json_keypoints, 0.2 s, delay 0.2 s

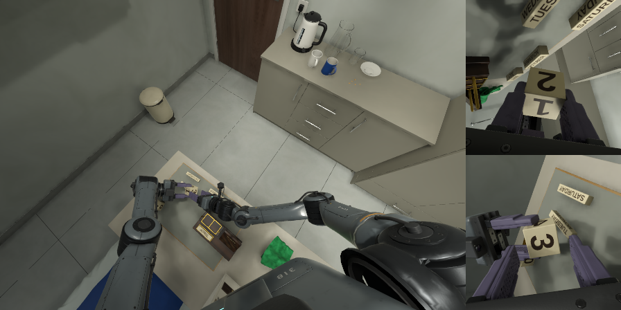R 393 92 136, 68 51 -53, -8 -66 -74, 65. L 434 132 119, -29 -81 -51, 77 -52 38, 44. Base. Camera 211 -23 989, 33 -15 -93, -41 -91 0
{"right": {"points": [311.9, 30.7, 199.2, 396.6, 120.3, 167.4, 389.7, 63.9, 104.1]}, "left": {"points": [469.0, 228.9, 180.3, 458.6, 115.2, 131.4, 409.3, 148.4, 106.9]}, "base": [0.0, 0.0, 0.000]}

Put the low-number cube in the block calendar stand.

{"right": {"points": [319.7, 36.5, 194.3, 404.3, 126.2, 162.4, 397.5, 69.7, 99.1]}, "left": {"points": [468.9, 229.3, 180.1, 455.1, 117.8, 129.6, 412.2, 146.8, 108.2]}}
